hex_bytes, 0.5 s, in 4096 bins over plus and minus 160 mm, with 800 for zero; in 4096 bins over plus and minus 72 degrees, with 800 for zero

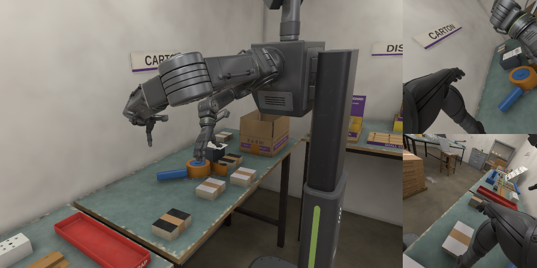R 31 383 933, 30 94 -14, -53 4 -85, 81, tips 13 -31 89, 17 110 90, 4 111 91, -11 111 87, -26 104 71. L -193 282 904, -2 94 35, 6 35 -94, 81, tips 12 29 91, 18 -107 92, 3 -108 94, -11 -108 90, -25 -103 72. Base. Camera 531, -1 30 95, 100 4 0

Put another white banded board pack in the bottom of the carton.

68D8A9C297F98197F9000800800800800800800800800800800800800800800800802800800800800800000800800800800800800800800800800800800800800800800800800
